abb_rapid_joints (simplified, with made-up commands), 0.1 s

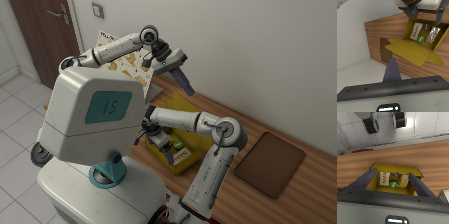R joints 118 2 -105 103 -76 77 -65, 376 41 78, 20 -6 -98, 32 95 0, 118. L joints 113 28 -85 72 -52 77 -123, 533 13 298, 8 -64 -77, -10 76 -64, 0. Torso joints 222. Base. Camera -214 -386 1064, 58 38 -72, 56 -83 0
T_ROB_R: MoveAbsJ [118.4,1.7,-104.6,103.4,-75.8,76.5,-64.6], v10, fine, tool0;
T_ROB_R: g_MoveTo 118.1;
T_ROB_L: MoveAbsJ [112.9,28.1,-85.2,71.9,-52.4,77.4,-123.5], v10, fine, tool0;
T_ROB_L: g_MoveTo 0.0;
Set_torso [221.8];
Set_base [0.0,0.0,0.0];

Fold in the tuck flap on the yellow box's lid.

T_ROB_R: MoveAbsJ [117.0,1.2,-105.7,103.1,-76.6,75.7,-64.6], v60, fine, tool0;
T_ROB_R: g_MoveTo 118.2;
T_ROB_L: MoveAbsJ [111.8,29.2,-85.4,73.9,-52.8,76.3,-123.6], v80, fine, tool0;
